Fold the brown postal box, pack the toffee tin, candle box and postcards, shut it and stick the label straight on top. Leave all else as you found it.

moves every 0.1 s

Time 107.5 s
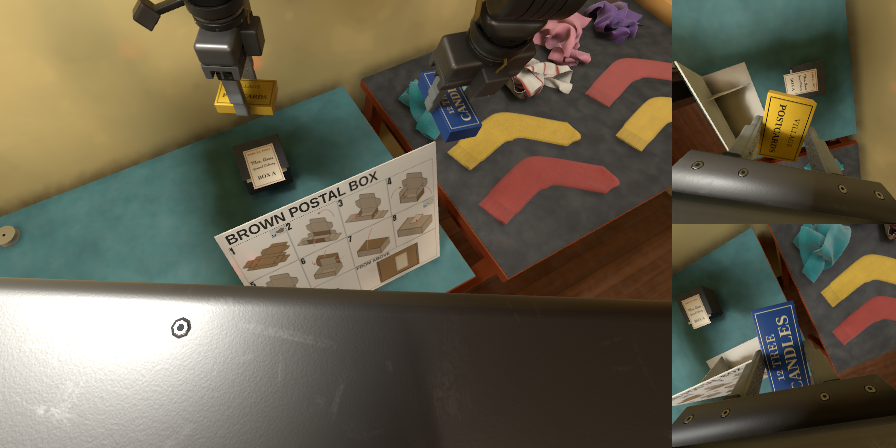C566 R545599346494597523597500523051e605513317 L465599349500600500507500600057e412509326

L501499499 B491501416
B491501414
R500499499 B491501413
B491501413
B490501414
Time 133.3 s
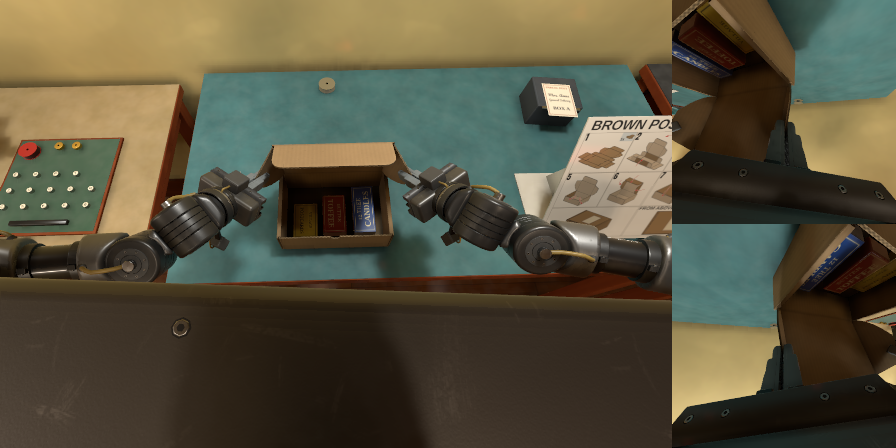C566 R535644342462553576415513448002e631604277 L465644341535553577414486549002e371606280

R486501494501526508500e424586448 L514501494501474491500e585589445
R487502493501526508500e399586435 L514502493501474491500e604581435
R487503492502526509500e388568436 L513502492502474491500e609560434
R489503491504525508500e400540445 L511503492504475492500e595534442
R492509489511520507500e437519445 L508509490511480493500e557514445
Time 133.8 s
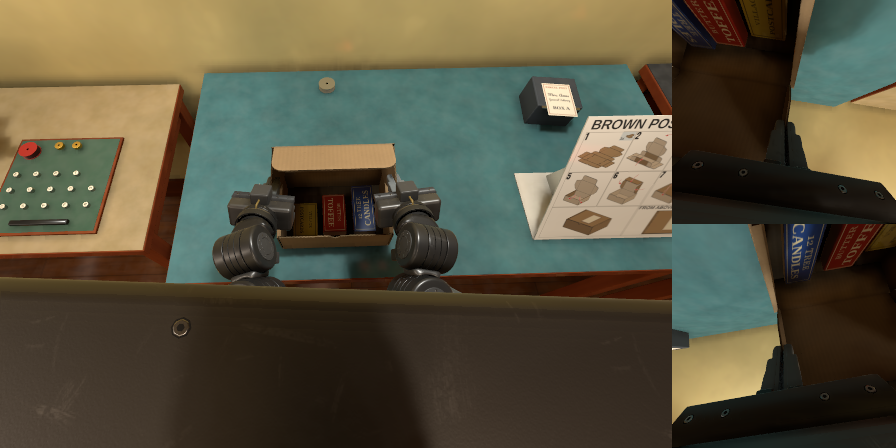C566 R530645340494547588400502492002e584640250 L470645338503547588400498504002e419640251

R495515486519515506500e475506450 L506514487519486495500e523503446
R498519483525508504500 L504519483525493497500e496497454
R500520483527503501500 L502520482527498499500e490496470
R502521485526499499500 L501522485526501501500e491497485
R501520489523499499518 L500520488522501501500e499500493
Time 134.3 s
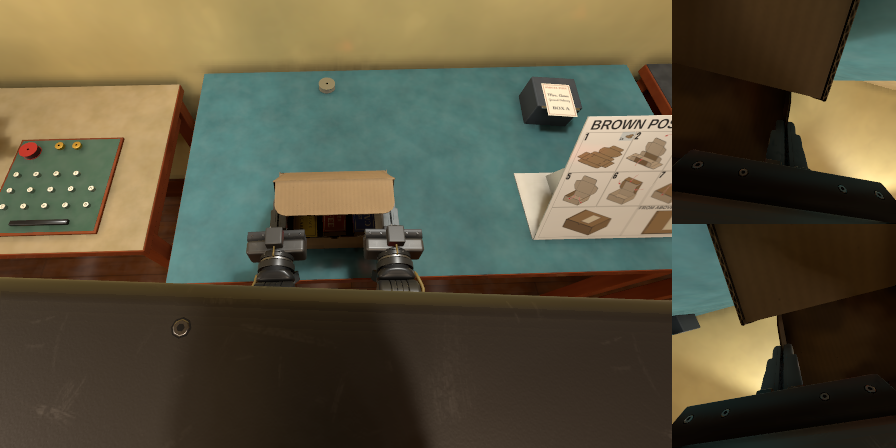C566 R529655332500506600400498500002e581641234 L471655331497506600400501497002e422640233

R501512494514499499500 L500512493514501501500
hold
hold
hold
hold
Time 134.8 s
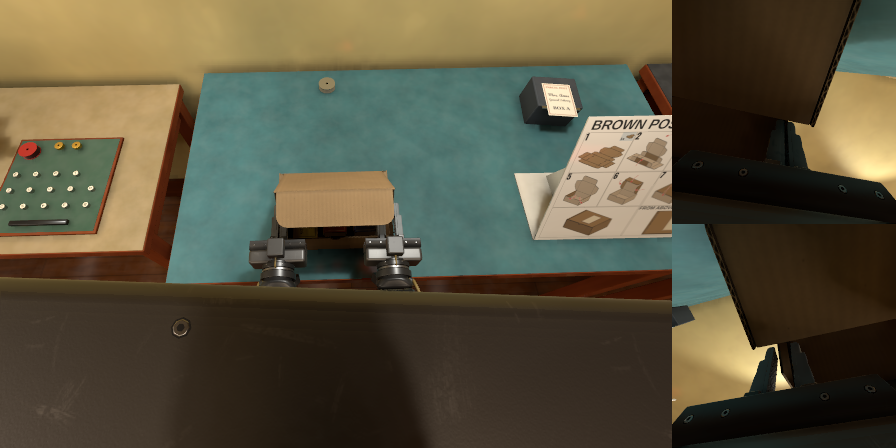C566 R529657331499498600400499499020e581641233 L471657330497499600400501497002e422640232

R500500498
R500500489
R501500477
R502500469500499499500
R506499468500498498506
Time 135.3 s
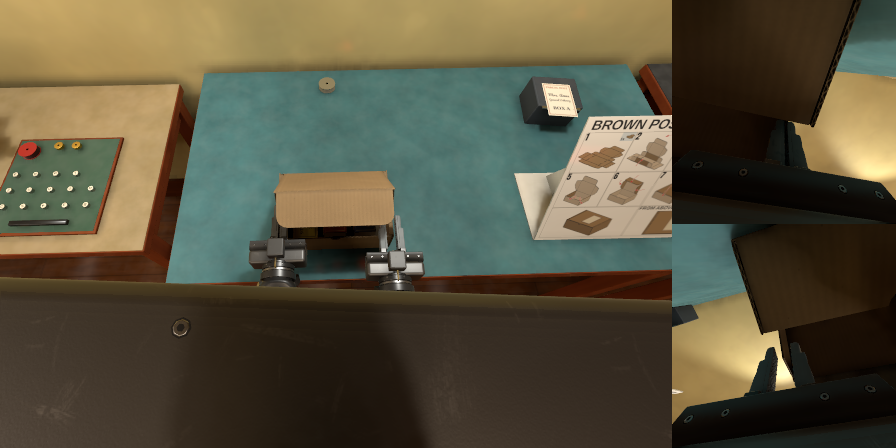C566 R530657322498499600400500498020e582640227 L471657330497499600400501497002e422640232

R518496476495491496500
R531492485489482494511
R536485495485475492500 L501500500
R531481499483472491505e601448533
R518477503483472489500e588442544
